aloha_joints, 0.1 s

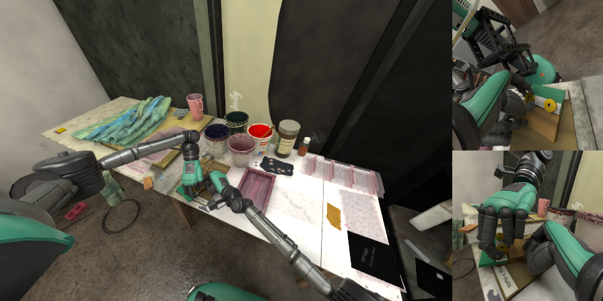R joints 33 -3 -60 61 65 -3 -12, 479 249 34, 12 72 -69, 77 37 51, 0, tips 21 44 80, 17 51 125, 6 44 75, -10 40 66, -22 38 60. L joints 63 46 -74 72 96 -101 -138, 430 278 44, 1 -2 -100, 95 31 0, 16, tips 14 -31 124, 24 -62 125, 5 -63 125, -10 -43 56, -22 -41 51. Torso joints 239. Base. Camera 138 24 595, 69 23 -69, 29 -96 -4
[1.105, 0.795, -1.285, 1.248, 1.676, -1.766, -2.413, 0.17, 0.014, -0.031, 0.124, 0.024, -0.062, 0.125, 0.005, -0.063, 0.125, -0.010, -0.043, 0.056, -0.022, -0.041, 0.051, 0.582, -0.047, -1.044, 1.070, 1.133, -0.050, -0.213, 0.00, 0.021, 0.044, 0.080, 0.017, 0.051, 0.125, 0.006, 0.044, 0.075, -0.010, 0.040, 0.066, -0.022, 0.038, 0.060, 0.239, 0.000, 0.000, 0.000]

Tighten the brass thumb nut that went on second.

[1.105, 0.794, -1.285, 1.242, 1.675, -1.766, -2.418, 0.02, 0.015, -0.035, 0.123, 0.024, -0.059, 0.124, 0.005, -0.061, 0.124, -0.010, -0.043, 0.056, -0.021, -0.041, 0.052, 0.594, -0.050, -1.061, 1.045, 1.145, -0.046, -0.210, 0.00, 0.021, 0.044, 0.080, 0.016, 0.043, 0.122, 0.006, 0.044, 0.075, -0.010, 0.040, 0.067, -0.022, 0.039, 0.061, 0.238, 0.000, 0.000, 0.000]
